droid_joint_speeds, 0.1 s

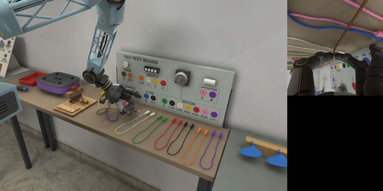R joints 35 68 35 111 63 -66 -106, 690 -228 41, 24 -62 -75, 96 23 12, 4, tips 0 -18 158, 30 108 169, 0 10 162, -30 103 173. Torso joints 645. Camera -171 -590 601, 84 29 -45, 34 -94 2

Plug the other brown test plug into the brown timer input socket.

[0.00, 0.00, 0.00, 0.00, 0.00, 0.00, 0.00, 1.00, 0.000, -0.011, 0.012, 0.000, -0.026, 0.015, 0.000, 0.019, 0.010, 0.000, -0.025, 0.016, 0.000]
